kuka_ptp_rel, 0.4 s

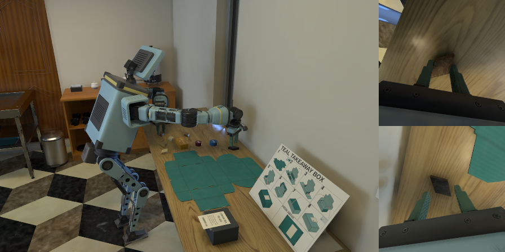R joints 117 57 -94 52 -88 88 -118, 572 -574 47, 0 0 -100, -93 -38 0, 52. L joints 108 -12 -91 106 82 -94 36, 260 -131 21, 1 1 -100, 99 14 1, 35. Torso joints 412. Base. Camera -517 -1827 880, 47 79 -40, 86 -51 0

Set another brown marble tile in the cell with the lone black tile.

R: PTP_REL {A1 0.03, A2 -0.01, A3 -0.01, A4 0.09, A5 -0.03, A6 0.02, A7 0.10}
L: PTP_REL {A1 2.73, A2 2.05, A3 4.55, A4 2.77, A5 3.83, A6 -3.00, A7 -1.03}
L: GRIP(0.2)
